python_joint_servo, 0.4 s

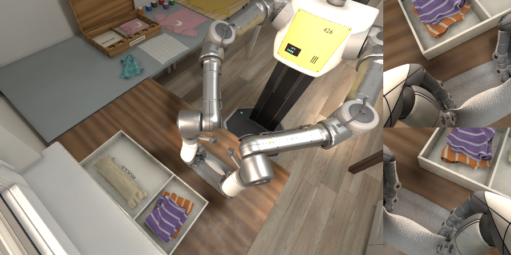R joints 87 25 -95 49 113 -65 44, 760 -72 51, -57 23 -79, 81 0 -59, 4, tips 17 41 134, 25 61 135, 7 63 134, -11 59 131. L joints 79 22 -73 48 91 -75 47, 759 55 50, -58 -22 -79, -81 0 59, 1, tips 18 -44 133, 24 -61 135, 6 -62 134, -11 -58 132. Torso joints 681. Base. Camera 1078 76 774, -46 -32 -83, -64 77 6
right.servo_j([1.522, 0.431, -1.658, 0.850, 1.968, -1.133, 0.760])
right.gripper.move(0.004)
right.move_thumb(0.017, 0.041, 0.134)
right.move_index(0.025, 0.061, 0.135)
right.move_middle(0.007, 0.063, 0.134)
right.move_ring(-0.011, 0.059, 0.131)
left.servo_j([1.382, 0.389, -1.278, 0.846, 1.590, -1.311, 0.826])
left.gripper.move(0.001)
left.move_thumb(0.018, -0.044, 0.133)
left.move_index(0.024, -0.061, 0.135)
left.move_middle(0.006, -0.062, 0.134)
left.move_ring(-0.011, -0.058, 0.132)
torso.move(0.681)
base.move(0.000, 0.000, 0.000)

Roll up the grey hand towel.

right.servo_j([1.519, 0.422, -1.653, 0.829, 1.968, -1.139, 0.748])
right.gripper.move(0.000)
right.move_thumb(0.019, 0.061, 0.126)
right.move_index(0.023, 0.051, 0.131)
right.move_middle(0.006, 0.059, 0.132)
right.move_ring(-0.011, 0.058, 0.131)
left.servo_j([1.384, 0.378, -1.276, 0.821, 1.592, -1.312, 0.810])
left.gripper.move(0.000)
left.move_thumb(0.019, -0.061, 0.126)
left.move_index(0.023, -0.052, 0.131)
left.move_middle(0.007, -0.057, 0.132)
